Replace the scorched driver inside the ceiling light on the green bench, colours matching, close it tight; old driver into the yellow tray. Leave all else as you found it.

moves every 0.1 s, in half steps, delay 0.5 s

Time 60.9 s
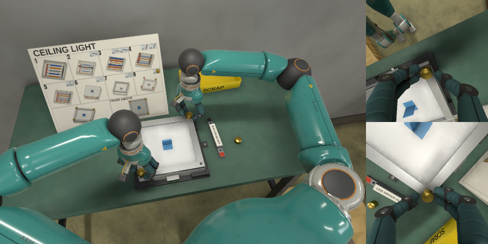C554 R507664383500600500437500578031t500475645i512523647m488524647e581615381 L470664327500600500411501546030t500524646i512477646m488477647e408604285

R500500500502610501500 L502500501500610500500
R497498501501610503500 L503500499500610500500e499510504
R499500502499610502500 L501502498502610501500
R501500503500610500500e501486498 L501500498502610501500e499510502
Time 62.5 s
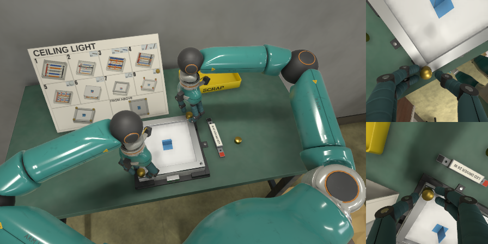C554 R507664383500600500557500418031t500475646i512523647m488524647e581607379 L471664327500600500585500448030t500524646i512477646m488476647e407614288

R500502500500612500500i500495500m500495500 L500502500500612500500i500505500m500505500
R502502501502604501500t500505500i500495500m500495500 L500504500500604500500t500495500m500505500
R502504501502572501500t500505500i500495500m500495500 L498506499500572500500t500495500i500505500m500505500
R500504500500536500500t500505500i500495500m500495500 L498504499500536500500t500495500i500505500m500505500
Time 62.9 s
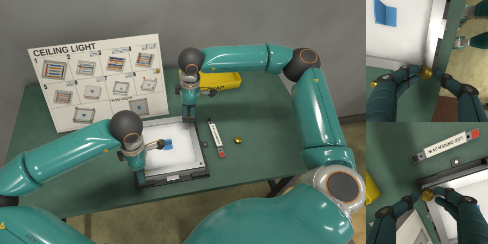C554 R507664383500600500479500402031t500475646i512523647m488524647e582605378 L471664327500600500520500402030t500524646i512477646m488476647e407617289

R501502498500516500500t500501500i500495500m500495500 L499500502500516500500t500497500i500505500m500501500
R501502498500510500500t500502500i500499500m500499500 L499502502500510500500t500497499i500502499m500503499
R500502500t500508497i500496498m500495498 L500502500t500490496i500506497m500507497
Rt500514494i500492496m500491496 Lt500484493i500510496m500511496
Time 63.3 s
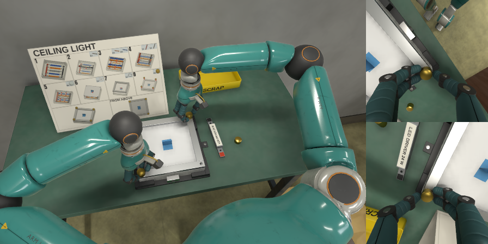C554 R508665383500600500415500448023t500479646i512519647m488520647e582602377 L470665327500600500442500419022t500520646i512481646m488480647e407620290

Rt500518492i500489495m500487495 Lt500484493i500512496m500512496
Lt500484493i500512496m500512496
hold
R498500499500496500500i500490497 L500500500500496500500
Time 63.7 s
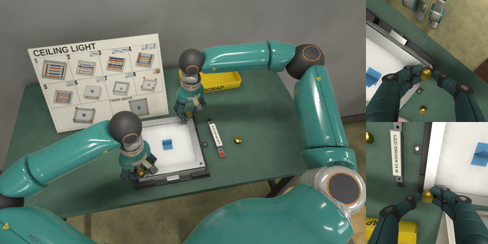C554 R508665383500600500406500466018t500481646i512516647m488517647e582602377 L470665327500600500427500431017t500518646i512483647m488483647e407621290

R498500499500492500500 L500500500500492500500
R498500499500486500500 L500500500500488500500
R498500499500476500500 L502500501500476500500
R498500499500444500500 L502500501500444500500e499484497
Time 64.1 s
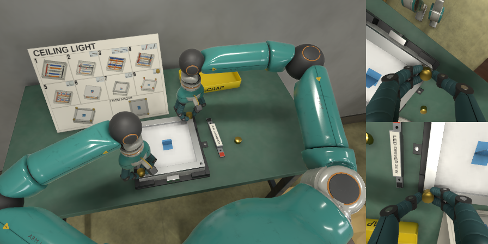C554 R508665383500600500406500466015t500483645i512514646m488516646e582602377 L470665327500600500427500431015t500516645i512484646m488484646e407621290

R497500501498410499500 L502500501500410500500
R497500501498392499500 L502500501500392500500
R496500499498388499500e497510503 L502500501500390500500
R496500499498388499500 L502498501500390500500
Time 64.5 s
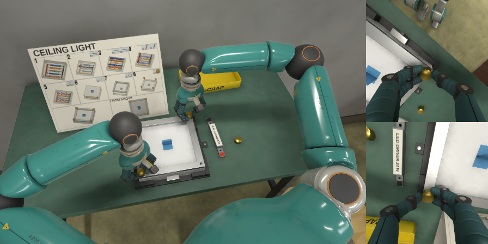C554 R508665383500600500410500456015t500483645i512514646m488516646e582602377 L470665327500600500435500424015t500516645i512484646m488484646e407621290

R496500499498390499500 L502500501500390500500e500484496
R496500499500388500500 L501500503500390500500
R497498497500386500500 L499498502500390500500
R497500497498386499500e497508501 L499500502501390498500e500486496
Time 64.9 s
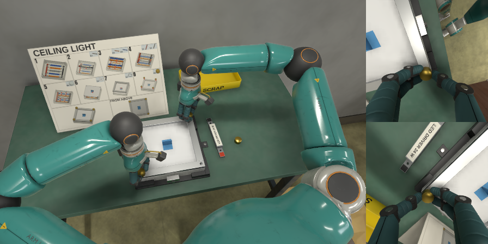C554 R508665384500600500464500407015t500483645i512514646m488516646e582605378 L470665327500600500504500400015t500516645i512484646m488484646e407618289

R495500496498388499500 L499500502500390500500
R498500495498390499500 L499500502500390500500
R498500495498388499500 L499500502500388500500e501486496
R498500495498388499500 L497498501500388500500
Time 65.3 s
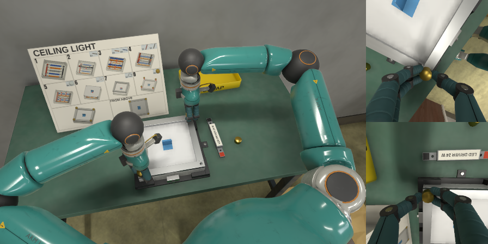C554 R507665384500600501544500410015t500483645i512514646m488516646e581608379 L471665327500600499576500435015t500516645i512484646m488484646e407615289

R498498495498388499500e497506501 L497500501500390500500
R500500496498388499500 L497500501500392500500
R500500496498388499500 L497500501500390500500
R500500496498390499500 L497500501500390500500e500484494
